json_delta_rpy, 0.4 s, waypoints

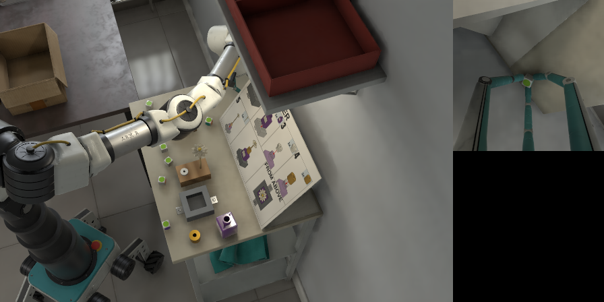R 756 -391 19, 17 -38 -91, 38 88 -29, 23, tips 0 -18 199, 16 9 199, -16 8 199. Camera -162 -789 1389, 42 24 -87, 48 -88 -1

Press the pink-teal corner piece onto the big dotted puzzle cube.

{"arm": {"position": {"x": -10.0, "y": 16.3, "z": 10.0}, "grip": 0.05, "thumb": {"thumb_x": 0.0, "thumb_y": 3.9, "thumb_z": -1.0}, "index": {"index_x": -5.7, "index_y": -2.6, "index_z": -1.7}, "middle": {"middle_x": 7.0, "middle_y": -3.7, "middle_z": -2.1}}}
